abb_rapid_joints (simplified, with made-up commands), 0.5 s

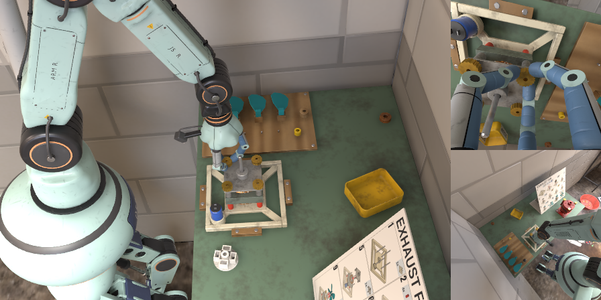R joints 5 10 136 2 26 -63, 313 -26 94, 1 0 -100, 55 84 1, 18, tips 0 -17 146, 16 4 146, -12 12 146. Torso joints 275. Base. Camera 215 -779 1035, 8 64 -77, 96 -25 -10
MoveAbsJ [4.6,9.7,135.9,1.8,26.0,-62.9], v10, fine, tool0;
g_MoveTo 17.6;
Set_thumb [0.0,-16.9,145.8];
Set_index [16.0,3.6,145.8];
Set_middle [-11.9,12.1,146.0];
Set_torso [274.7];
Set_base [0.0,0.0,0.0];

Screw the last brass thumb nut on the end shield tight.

MoveAbsJ [4.5,9.5,135.9,1.4,26.0,-30.6], v10, fine, tool0;
g_MoveTo 2.1;
Set_thumb [0.0,0.0,136.8];
Set_index [-11.6,1.1,130.5];
Set_middle [5.0,-10.9,130.4];
Set_base [0.0,0.1,0.0];
